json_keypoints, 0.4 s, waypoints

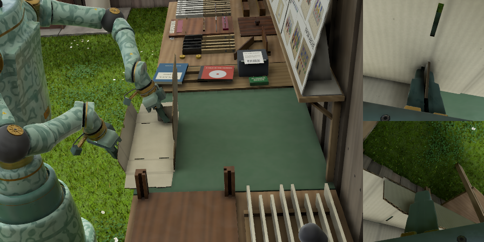R 405 -170 843, 27 33 -90, -82 57 -4, 0. L 548 86 818, 42 -1 -91, 1 100 0, 2. Base. Camera 731 -1510 1759, -7 86 -51, 100 4 -7
{"right": {"points": [372.7, -209.8, 951.7, 413.4, -176.0, 843.5, 397.0, -164.6, 842.7]}, "left": {"points": [497.2, 86.8, 926.4, 548.2, 97.1, 817.7, 547.9, 75.1, 817.7]}, "base": [0.0, 0.0, 0.000]}

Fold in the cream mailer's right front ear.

{"right": {"points": [433.6, -219.4, 958.1, 471.4, -194.2, 846.6, 454.4, -183.0, 845.3]}, "left": {"points": [499.7, 89.4, 912.7, 546.7, 98.4, 802.2, 546.1, 78.4, 802.2]}, "base": [-0.1, 0.0, 0.000]}
